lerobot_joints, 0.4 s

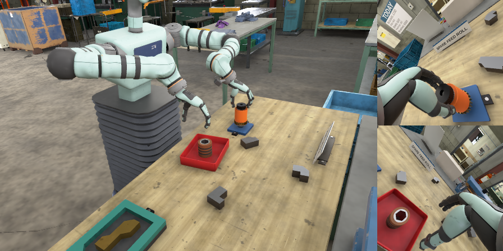R joints 93 83 -83 119 -133 67 -137, 525 -247 171, -1 0 -100, 99 10 -1, 74, tips 13 -4 105, 18 83 106, 3 82 106. L joints 88 34 -73 95 91 -122 148, 553 50 113, -1 -1 -100, -88 -48 1, 47, tips 12 -9 105, 18 -69 105, 3 -68 105. Torso joints 211. Base. Camera 975 -897 594, -52 70 -48, 82 56 -6
{"right_j1.pos": 93.2, "right_j2.pos": 83.2, "right_j3.pos": -82.9, "right_j4.pos": 119.2, "right_j5.pos": -132.5, "right_j6.pos": 67.4, "right_j7.pos": -136.7, "right_grip.pos": 92, "right_thumb_x.pos": 12.8, "right_thumb_y.pos": -4.4, "right_thumb_z.pos": 104.5, "right_index_x.pos": 17.8, "right_index_y.pos": 82.6, "right_index_z.pos": 105.5, "right_middle_x.pos": 3.2, "right_middle_y.pos": 82.5, "right_middle_z.pos": 105.8, "left_j1.pos": 88.3, "left_j2.pos": 34.0, "left_j3.pos": -73.0, "left_j4.pos": 95.5, "left_j5.pos": 90.9, "left_j6.pos": -121.7, "left_j7.pos": 147.9, "left_grip.pos": 58, "left_thumb_x.pos": 12.4, "left_thumb_y.pos": -9.2, "left_thumb_z.pos": 104.8, "left_index_x.pos": 17.8, "left_index_y.pos": -68.8, "left_index_z.pos": 105.3, "left_middle_x.pos": 2.9, "left_middle_y.pos": -68.3, "left_middle_z.pos": 105.2, "t1.pos": 210.6, "forward.pos": 0.0, "left.pos": 0.0, "turn_left.pos": 0.0}

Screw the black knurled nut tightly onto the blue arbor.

{"right_j1.pos": 93.0, "right_j2.pos": 83.3, "right_j3.pos": -82.9, "right_j4.pos": 119.2, "right_j5.pos": -132.6, "right_j6.pos": 67.2, "right_j7.pos": -136.6, "right_grip.pos": 92, "right_thumb_x.pos": 12.9, "right_thumb_y.pos": -4.0, "right_thumb_z.pos": 104.6, "right_index_x.pos": 17.8, "right_index_y.pos": 82.8, "right_index_z.pos": 105.5, "right_middle_x.pos": 3.2, "right_middle_y.pos": 82.7, "right_middle_z.pos": 105.8, "left_j1.pos": 112.0, "left_j2.pos": 24.5, "left_j3.pos": -103.5, "left_j4.pos": 79.2, "left_j5.pos": 120.8, "left_j6.pos": -111.6, "left_j7.pos": 173.3, "left_grip.pos": 56, "left_thumb_x.pos": 12.5, "left_thumb_y.pos": -10.8, "left_thumb_z.pos": 104.8, "left_index_x.pos": 17.8, "left_index_y.pos": -67.3, "left_index_z.pos": 105.4, "left_middle_x.pos": 3.4, "left_middle_y.pos": -66.9, "left_middle_z.pos": 105.2, "t1.pos": 211.3, "forward.pos": 0.0, "left.pos": 0.0, "turn_left.pos": 0.0}
